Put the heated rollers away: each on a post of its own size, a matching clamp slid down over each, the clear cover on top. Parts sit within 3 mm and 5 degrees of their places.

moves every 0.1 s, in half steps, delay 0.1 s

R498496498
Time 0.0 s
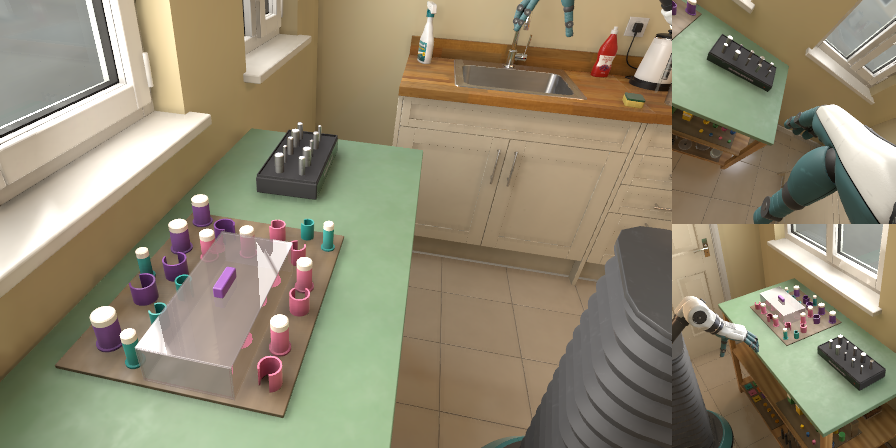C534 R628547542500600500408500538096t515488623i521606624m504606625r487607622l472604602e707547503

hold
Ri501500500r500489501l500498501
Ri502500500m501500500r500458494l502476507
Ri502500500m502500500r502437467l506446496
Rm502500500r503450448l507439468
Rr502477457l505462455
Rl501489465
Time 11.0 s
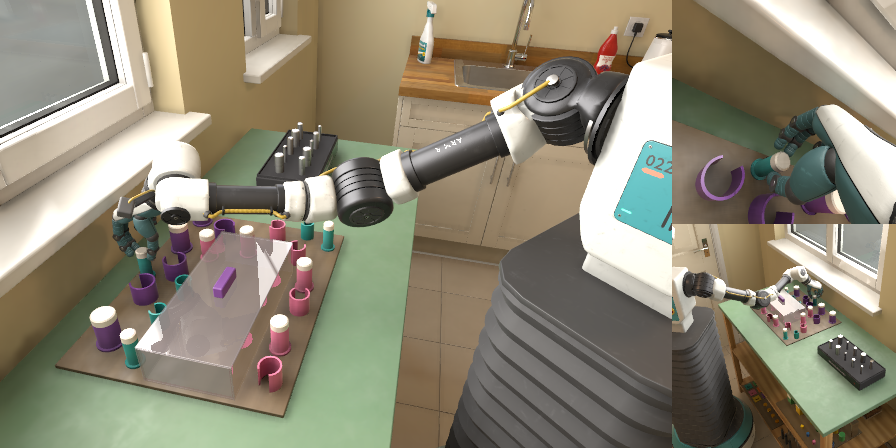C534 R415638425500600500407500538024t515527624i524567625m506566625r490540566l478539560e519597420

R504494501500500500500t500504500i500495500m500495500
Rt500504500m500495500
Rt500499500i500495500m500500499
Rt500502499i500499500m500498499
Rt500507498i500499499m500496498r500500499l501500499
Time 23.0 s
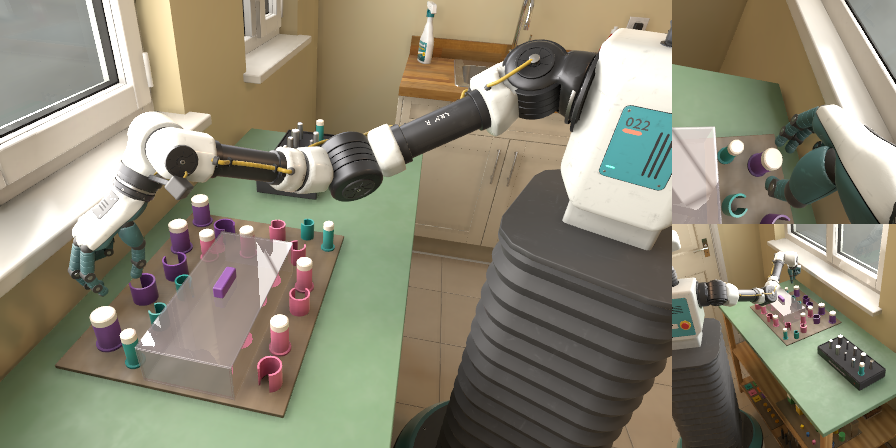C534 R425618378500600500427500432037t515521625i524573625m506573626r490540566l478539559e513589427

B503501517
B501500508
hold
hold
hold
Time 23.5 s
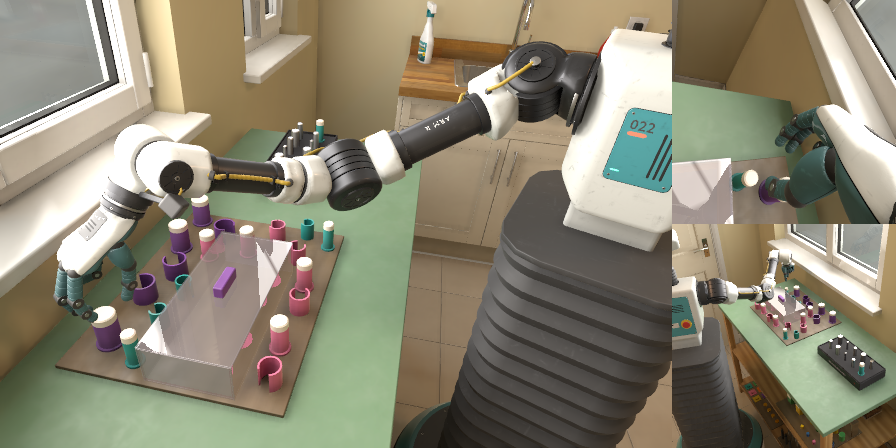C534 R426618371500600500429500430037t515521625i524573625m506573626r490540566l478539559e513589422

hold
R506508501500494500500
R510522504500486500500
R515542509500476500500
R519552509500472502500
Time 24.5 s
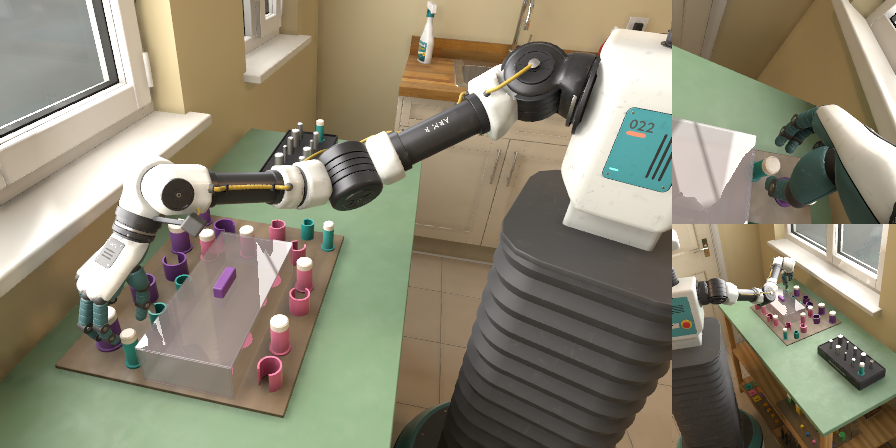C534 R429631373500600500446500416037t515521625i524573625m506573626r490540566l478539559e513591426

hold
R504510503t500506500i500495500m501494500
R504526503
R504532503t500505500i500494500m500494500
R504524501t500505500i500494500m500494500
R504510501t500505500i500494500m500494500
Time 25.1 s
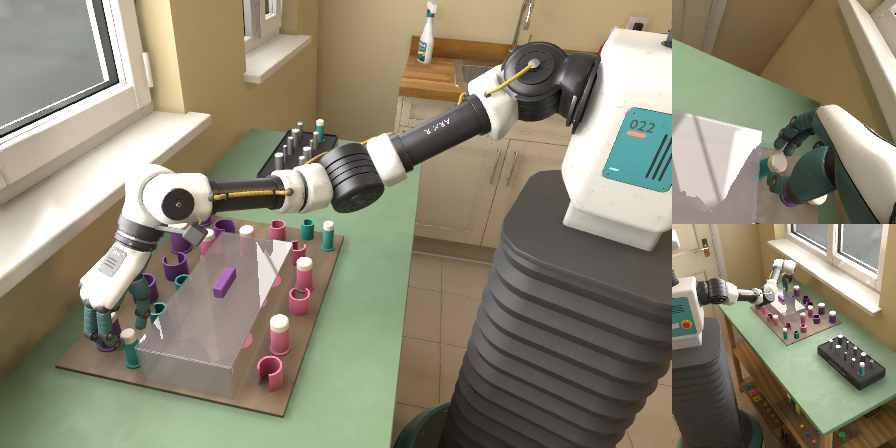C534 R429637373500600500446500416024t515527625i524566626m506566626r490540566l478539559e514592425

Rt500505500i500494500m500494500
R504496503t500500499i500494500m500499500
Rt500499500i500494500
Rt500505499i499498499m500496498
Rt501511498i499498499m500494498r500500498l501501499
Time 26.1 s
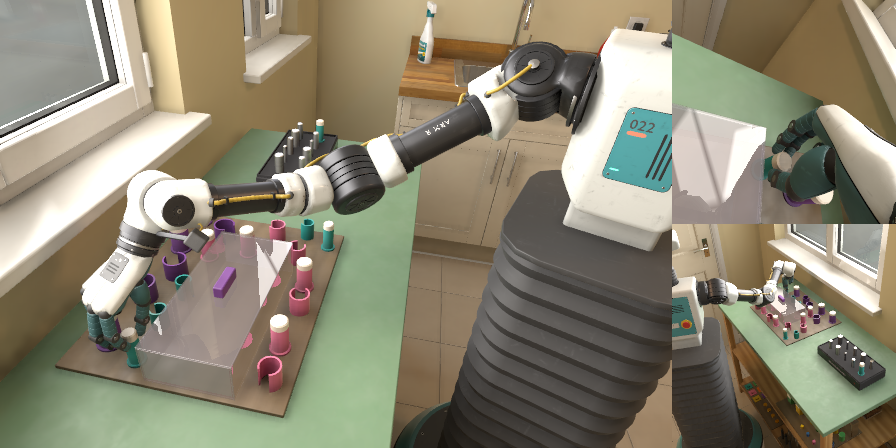C534 R429636373500600500446500416017t515530625i524561626m506562626r490540562l479539556e514592425

R503422519500498500500r500500497l500500498
R502410535500496500500l500500498
R502412551500496500500t500511497r500501497l500501498
R501424557500496500500t501512497i499495499m499494498
R501442553500496500500t501513497m499493498r500501498l500501499
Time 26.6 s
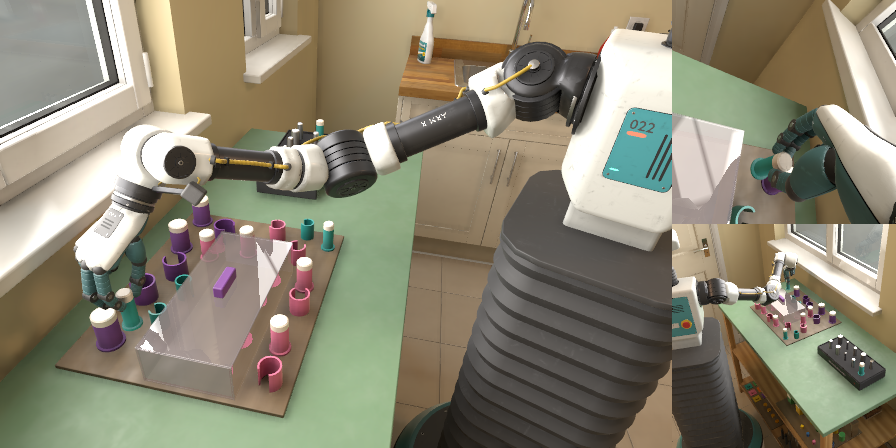C534 R428618381500600500448500415016t515530624i524561625m507562626r490541558l479540553e510586436

R502460539r500501498l500501499
R504474525i499494498m500493497
R504486511
Rr500501499l500501499
hold
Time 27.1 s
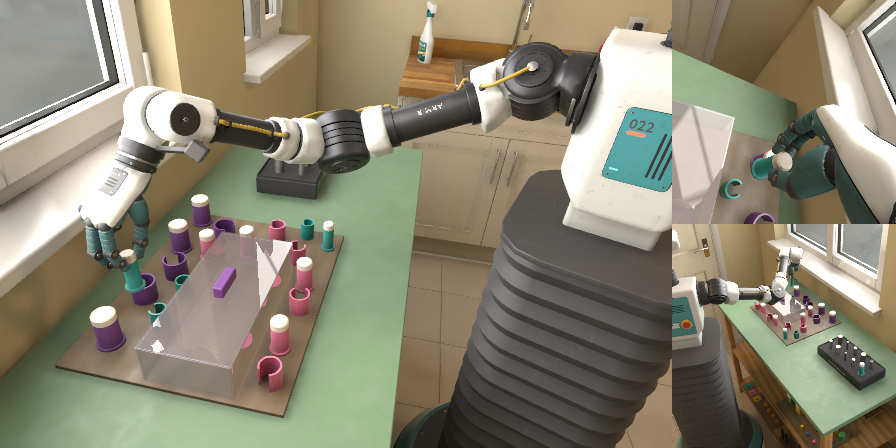C534 R428611388500600500449500414016t515530625i524561625m506562626r490542556l478541551e509583442

R502496500500498500500
hold
R504494501500500500500
B499500498
B496500489
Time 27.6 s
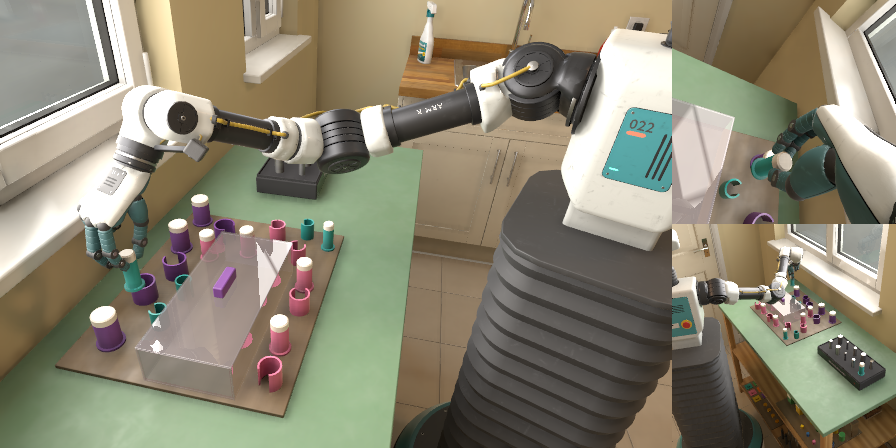C534 R428611388500600500449500414016t515530625i524561625m506562626r490543556l478542550e509582442

B492499477
B487499465
B483499455
B479499444
B476499436
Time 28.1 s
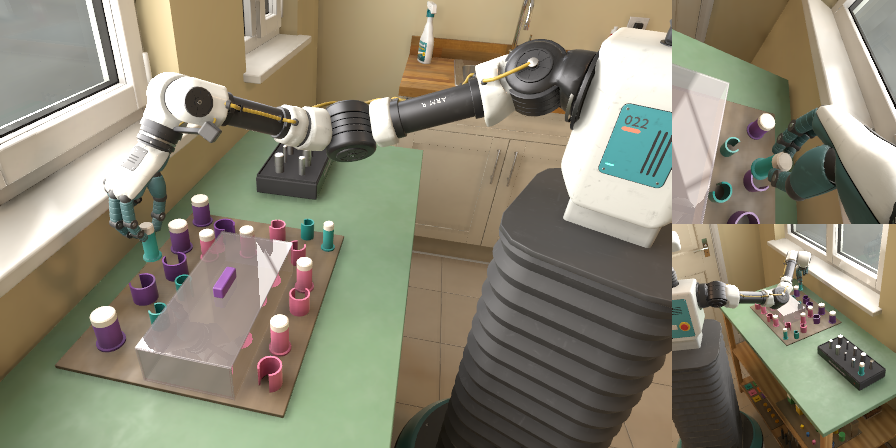C534 R430610423500600500438500422016t515530625i524561625m506562626r490543556l478542550e519582465

B474499430
B472500425
Rt500512496 B471500422
B471499422
B471499423
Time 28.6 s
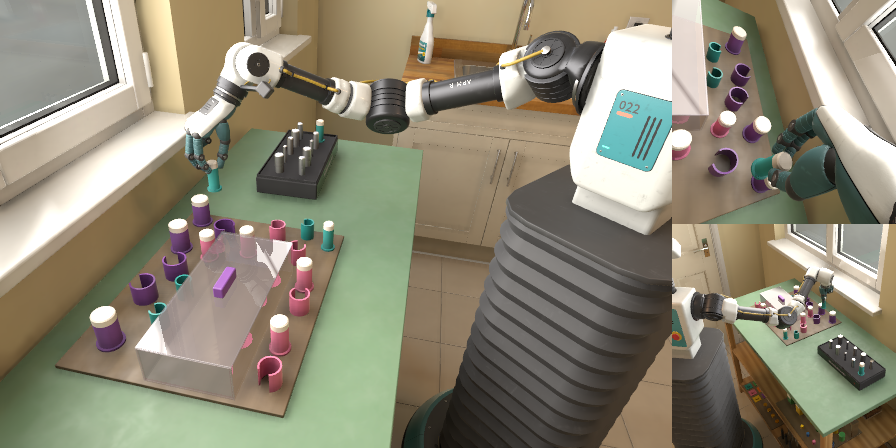C534 R447610482500600500420500440016t515530625i524561625m506562626r490543556l478542550e546582505

B473500426
B475500431
B477499439
B480499448
B485499458
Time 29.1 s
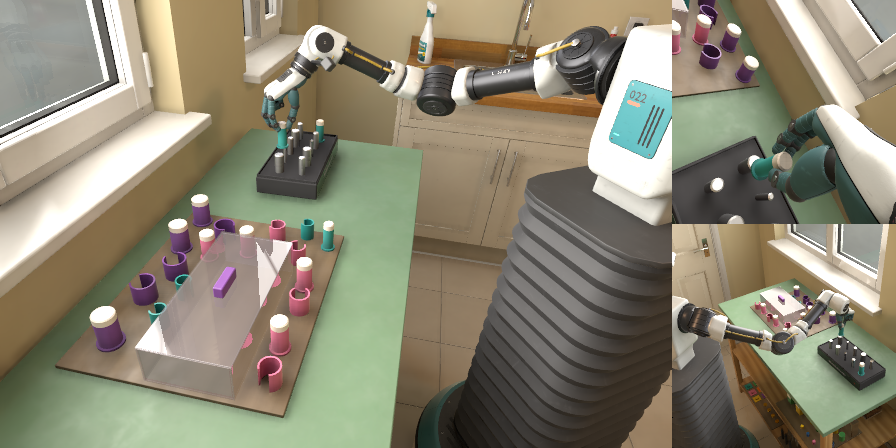C534 R478610537500600500407500462016t515530624i524560625m506562626r490543556l478542550e578582532

Ri500496499 B489499469
B493499480
hold
hold
R499500496 B500500500
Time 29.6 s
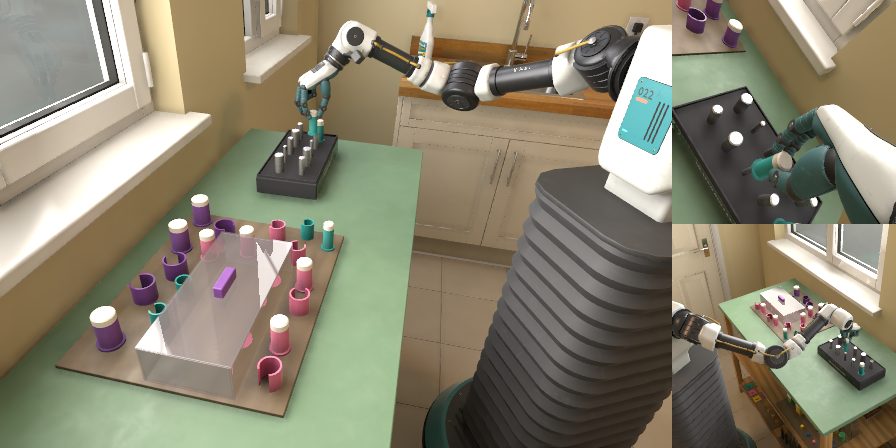C534 R491610552500600500405500470016t515531624i524561625m506562626r490543556l478542550e587582538

R499506494
R499510494
R501512494
R503512496502500502500
R504516499
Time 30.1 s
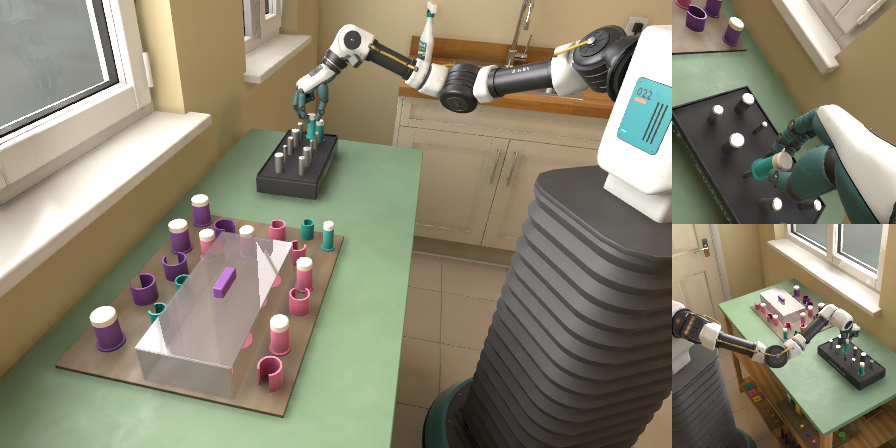C534 R490613552500600500405500470016t515531624i524561625m506562626r490543556l478542550e587584537

R502518498
R502524498
R502530498
R504536499
R505540497
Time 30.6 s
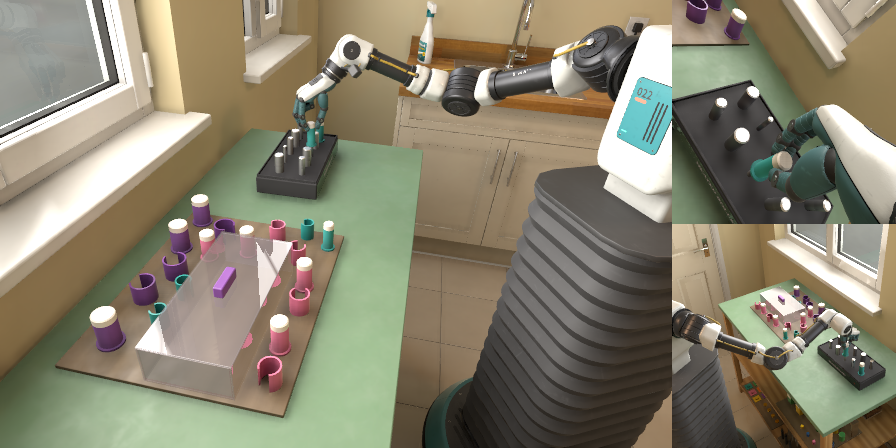C534 R490620552499600501405500470016t515531624i524561625m506562626r490543556l478542550e588586536

R503534496
R503524496
R500512498
hold
hold
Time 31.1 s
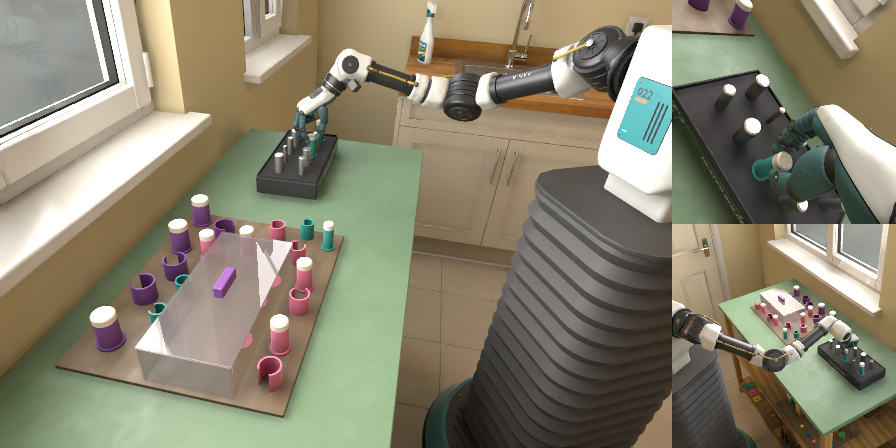C534 R490627552499600501405500470016t515530624i524560625m506561625r490543556l478542550e588588535

hold
R502498498500498500500t500506499i499498500m500497499
R503496496500496500500t500501500i500500501m500499500
R500494498500498500500t500498500i500502500m500502500
R500490498500502500500t500496500i500504500m500504500
R503480496t500490499i500512499m500512499r500499502l500499501
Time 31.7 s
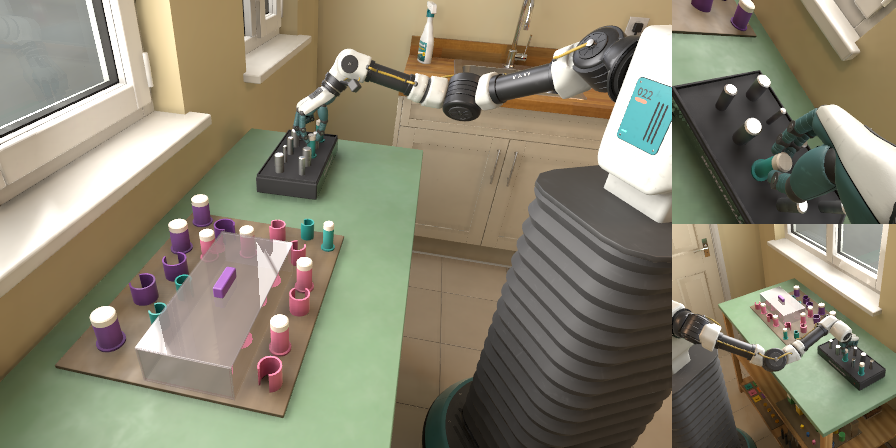C534 R490627552499600501405500469020t515527625i524561626m506562625r490543556l478542550e588588535

R505466495t500486499i500514500m500514500r500498506l501498505
R505448483500498500500t500491500m500510500r500499505l500498504
R504440464500494500500t500498500r500499503l501498506
R505458434500488500500r500500502
R505482408500482500500r500500502l501500504
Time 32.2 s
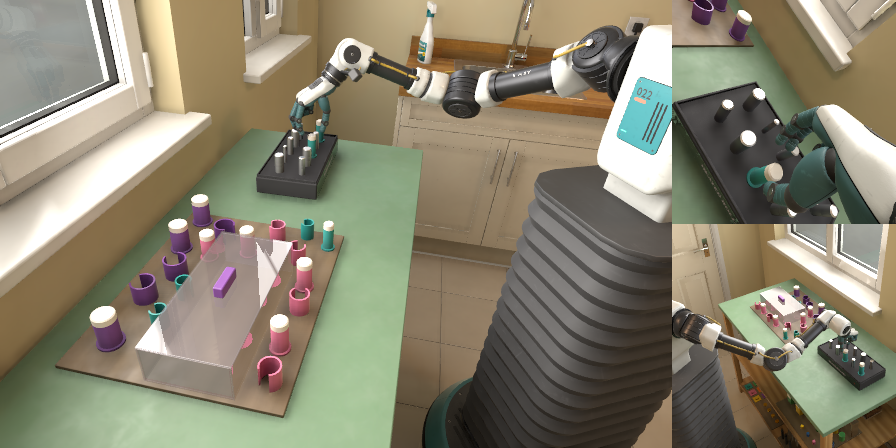C534 R490617547499600501406499467045t515516624i524576626m506576625r490541561l478539556e588587536

R506500390500480500500r500500502l500500502
R505506385500478500500r500500502
R505508383498478500500r500500502l500500501
R505506385498478500500r500500502
R507506384500478500500
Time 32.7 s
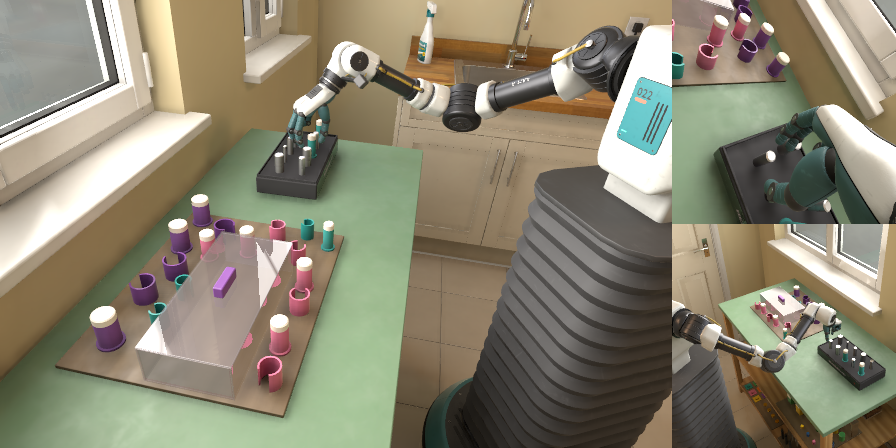C534 R491618519499600501413499450044t515517624i524576626m506576625r490541565l479539559e586597526

R507506386500478500500
R505508383498478500500
R505506383498478500500r500500501
R507506386500478500500
R507506384500476500500
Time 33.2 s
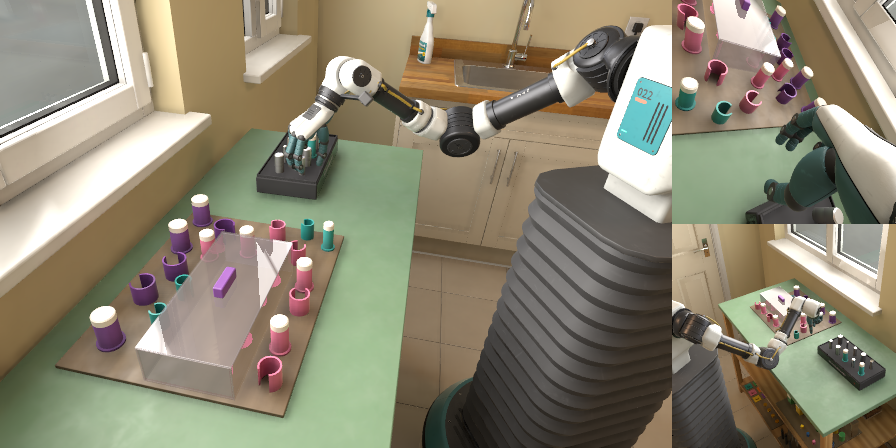C534 R492621490499600500425499434044t515517624i524576626m506576625r490541566l479539560e581605507

R505506383500478500500
R505508383500478500500
R505508385500478500500
R507508386500478500500
R507506386500478500500
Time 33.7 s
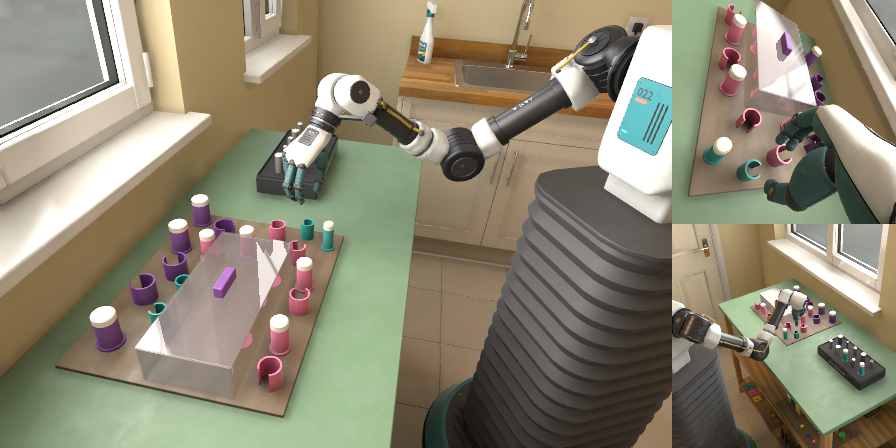C534 R492624461499600500439499421044t515517624i524576626m506576625r490541566l479539560e578607483

R507508386500478500500
R505510385500478500500
R504512389500478500500
R507514400500482500500
R506514418500486500500
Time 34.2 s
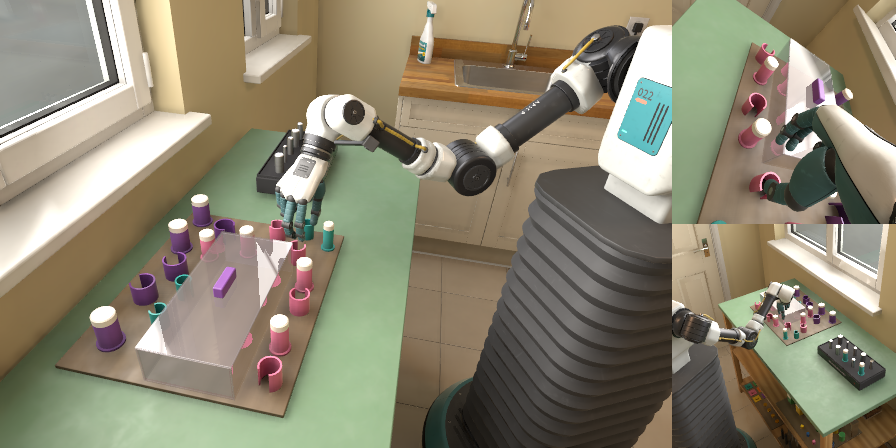C534 R493627432500600500456500410044t515517624i524576626m506576625r490541566l479539560e576602462

R505514444500490502500
R503512468500494502500
R502508486
hold
hold
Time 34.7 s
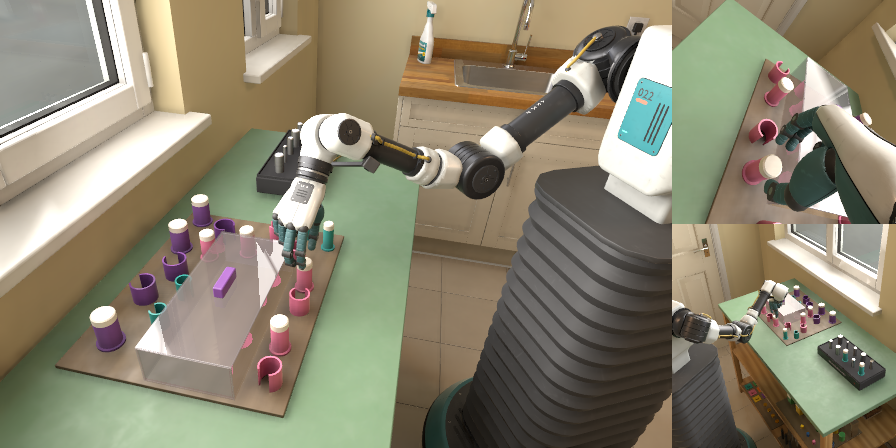C534 R494631422500600500461500408044t515517624i524576626m506576625r490541566l479539560e577601457

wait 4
R502498500
hold
hold
hold
R504512501t500505500i500494500m500495500
R504526501
R504532501500500498500i500494500m500495500
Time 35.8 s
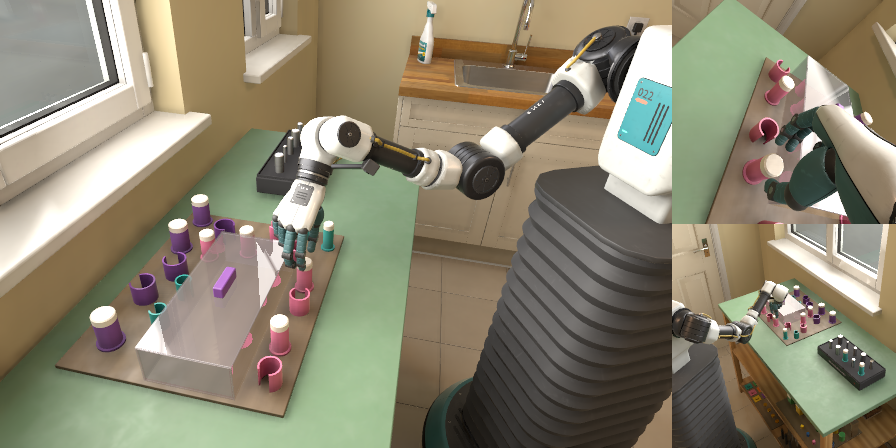C534 R494634422500600500461500408037t515520624i524571626m506573625r490541566l479539560e577602457

R502524500t500504500i500494500m500495500
R502512498i500494500m500495500
Rt500503500i500494500m500495500
Rt500504500i499494500m500495500
Rt500499500i499499499m500495500
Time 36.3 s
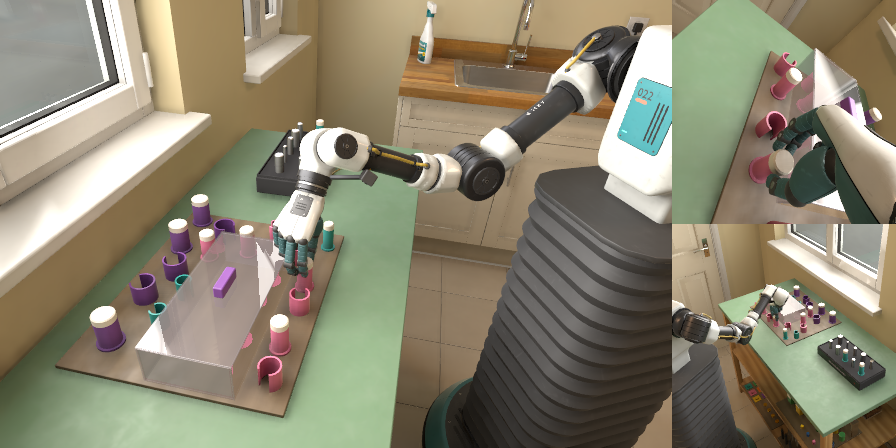C534 R494638422500600500461500408026t515524624i524564626m506565625r490541566l479539560e577602458

Rm500495500
Rt500504499i500496499m500499499
Rt501511498i500493499m500499498r500500498l500500498
R502494500t501510499i500494500m500500499r500500497l501500497
R502484500t501510499i499495499m500498499
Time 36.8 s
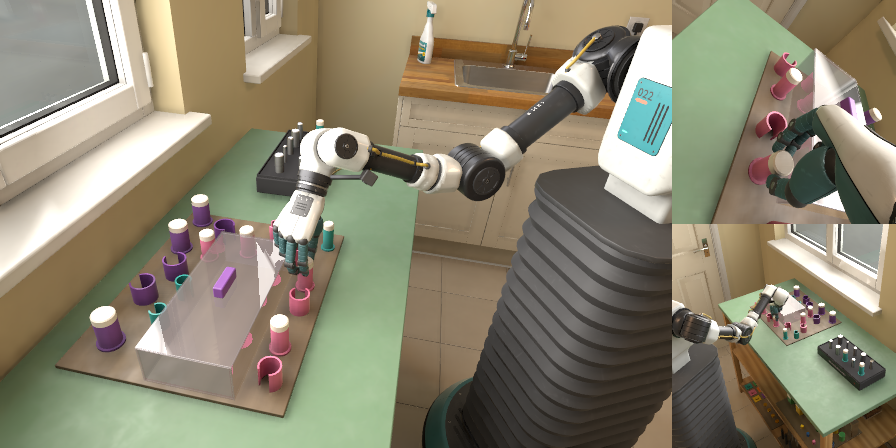C534 R494638422500600500461500408025t515524624i524563626m506564625r490541565l479539558e577602458

R502466500i499494498m500497499r500500497l501501497
R502436500t501509498i498493498r500500497
R503412505l500500498
R502400523500506500500t502510498r499500497l500500498
R502404547500512500500i499493498l500500498
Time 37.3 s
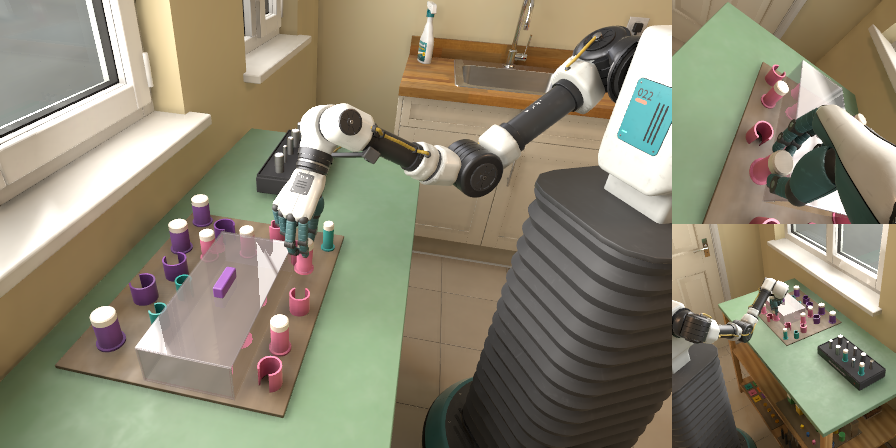C534 R494622424500600500460500408024t515524624i524563626m506564625r490540560l479540555e575599458

R501424577500520500500t502511498m500496499r500501497l500501498
R502446598500526500500i499492498l500501498
R502472610500528498500t502512497i499491497r500501498
R502484612500528500500l500501499
R501490614500530500500r499501499l500501499
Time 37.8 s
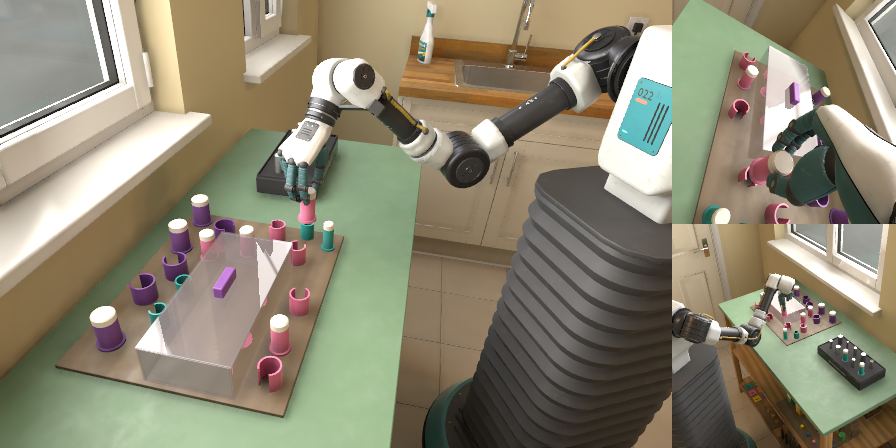C534 R494610448500600499441500419024t515524624i524562626m507564625r490541557l478541552e573602474

R501492614500530500500t502513497
R502492612500530498500
R503490614502530498500r500501499
R504490612502530500500t502509498i498494498m500498499
R502492612500530500500
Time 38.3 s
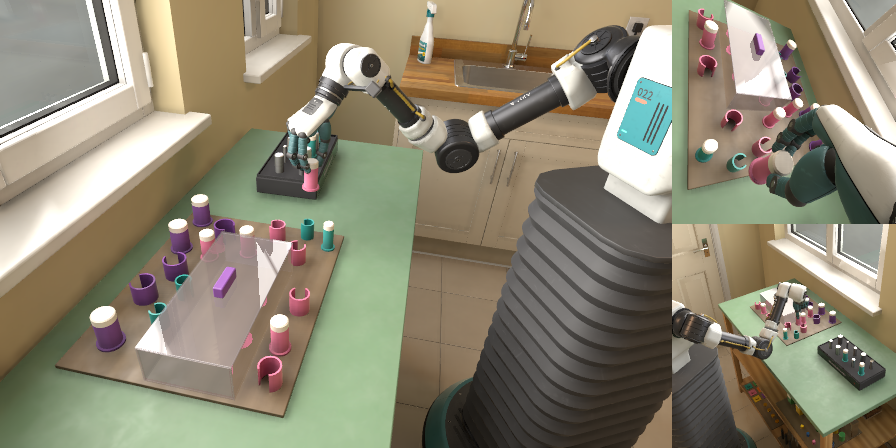C534 R494609481500600500420500440024t515524624i524562626m507564625r490543556l478542551e577604499

R501490614500530500500
R501490614500530500500
R501490614502530500500
R501490614502530500500
R502490612500530500500
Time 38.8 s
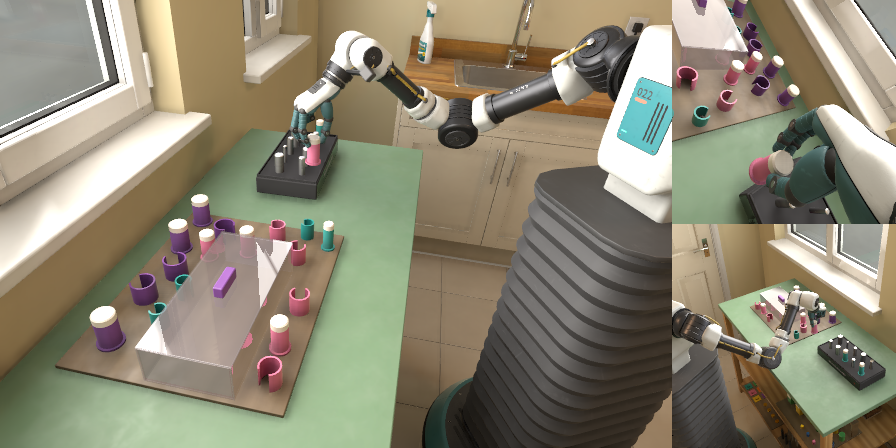C534 R493607508500600500408500461024t515524624i524563626m507564625r490543556l478542551e584598522

R504492612500530502500t502510498i499493498
R503490614500530502500
R503492614502530500500t501511498i499492498
R501492614502530500500
R502494612500530500500
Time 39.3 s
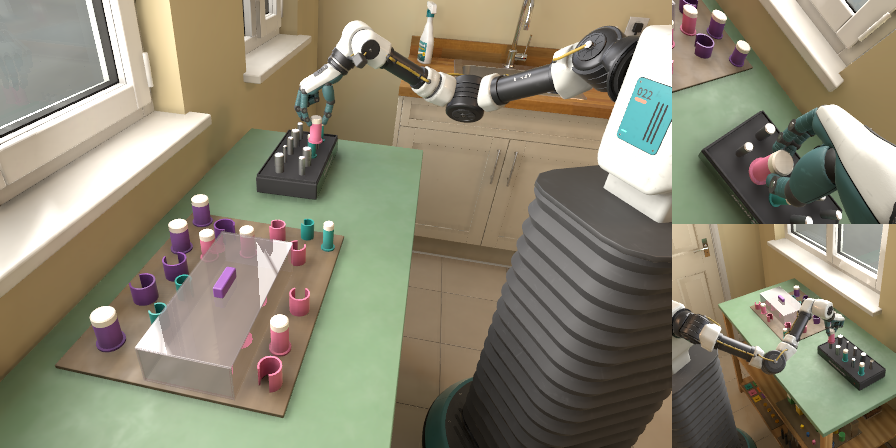C534 R493606537500600500401500486024t515524624i524562626m507564625r490543556l478542551e591588538

R502498612500530500500t502512497m499497499
R502504610502530500500
R502512598502526500500i498491497
R503518578502520502500
R502520547502514502500
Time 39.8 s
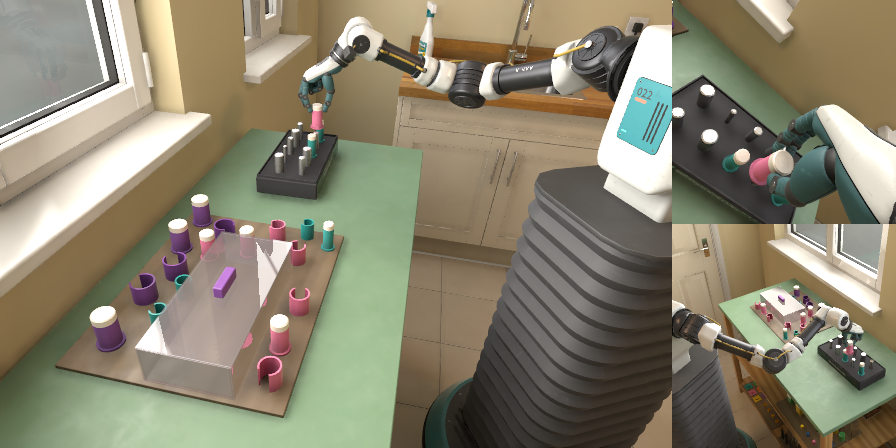C534 R493609563500600499400500510024t515524624i523562626m506564625r490543556l478542551e593582543

R502518523502508500500t502510498i499492497
R503510505t502509499i499493498m500499500
hold
hold
R502496498t502509498
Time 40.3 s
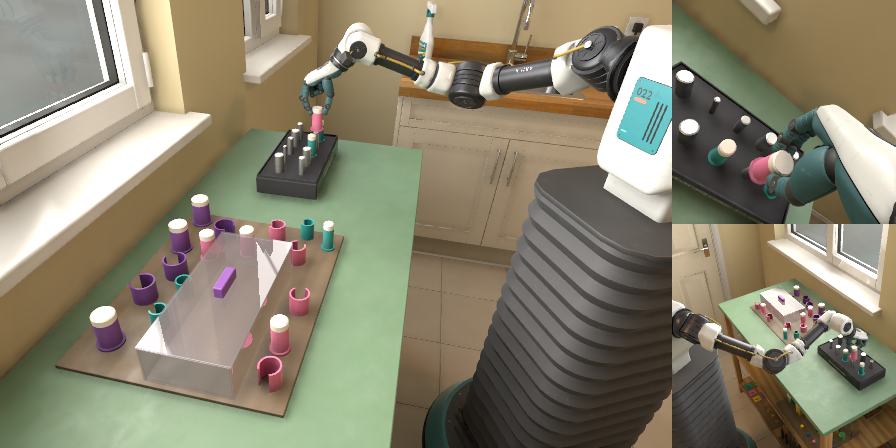C534 R493612566500600500401500513025t515524625i524563626m506564625r490543556l478542551e593583542

hold
hold
R501502496
R499508494
R499514496
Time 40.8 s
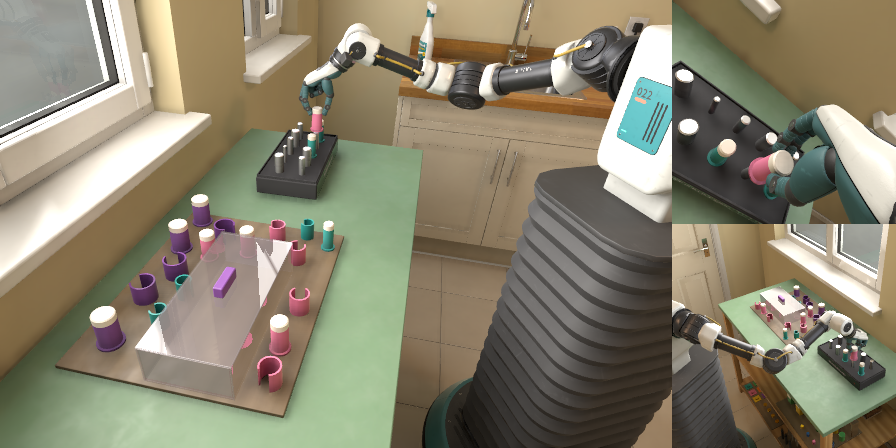C534 R493614566500600500401500513025t515524624i524563626m506564625r490543556l478542551e592583542

R500518498
R502524498500500500500
R504530499
R505536497
R505538497
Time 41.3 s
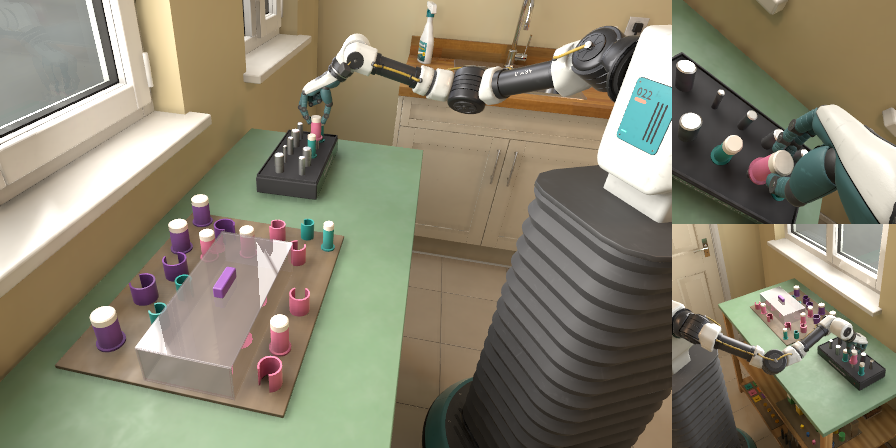C534 R492621566500600500401500513025t515524624i524563626m506564625r490543556l478542551e592586540

R504534499
R502524498
hold
hold
R504496499
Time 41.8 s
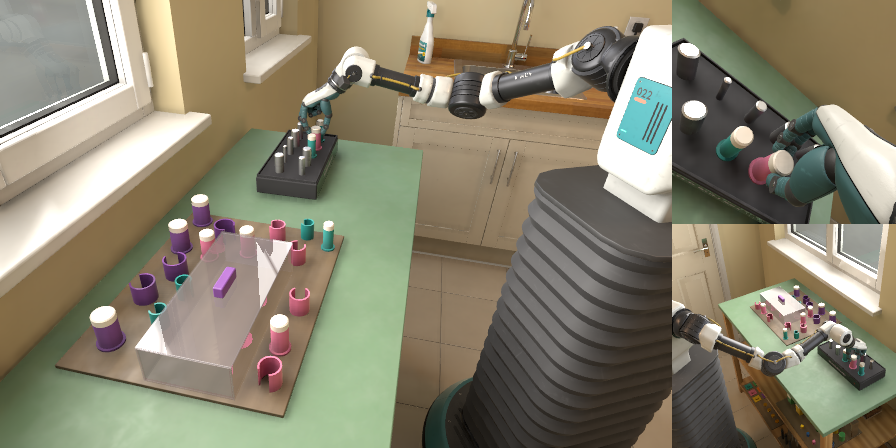C534 R492627566500600500401500513025t515524624i524563626m506564625r490543556l478542551e593588539

hold
hold
R502496498500498500500t500504499i500496499m500499500
R502496498500496500500t499500500i500499500m500499500
R503494496500498500500t500498500i500502500m500502500
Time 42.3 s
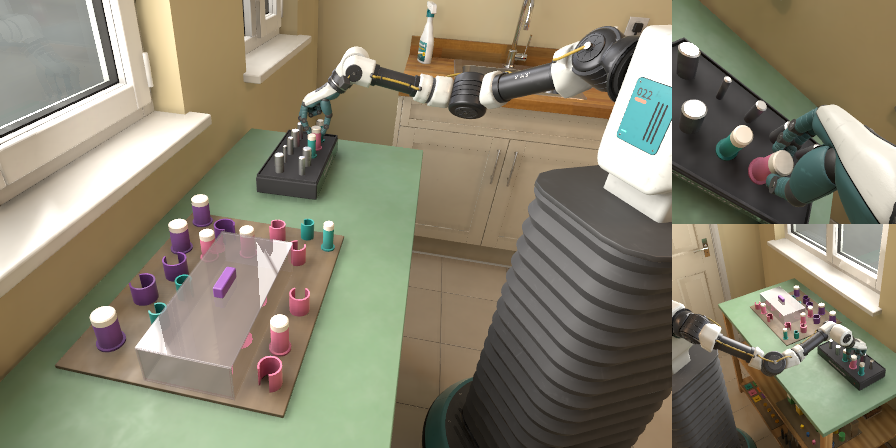C534 R492627566500600500401500512026t515523624i524563626m506564626r490543556l478542551e592588539

R503488496500502500500t501496500i499505500m500505500
R503474496500504500500t501491500i500515500m500512500r500499502l500499501
R503460494500504500500t500489500i500517500m500514500r500497503l500500503
R505448483500512500500t500494500i500512499r500498506l500499503
R507448471500520500500i500504499r500499504l501498506
